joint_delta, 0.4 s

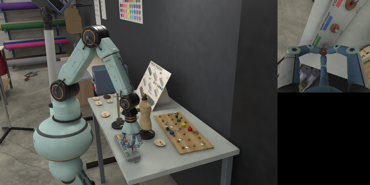R joints 50 31 122 6 24 -55, 262 -316 61, 0 0 -100, 100 -1 0, 18, tips 0 -18 133, 15 8 133, -14 8 132. Torso joints 321. Base. Camera -77 -1394 782, 32 88 -35, 93 -35 -5

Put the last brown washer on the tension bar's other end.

R498504499498498504485t500505497i494494495m507497496
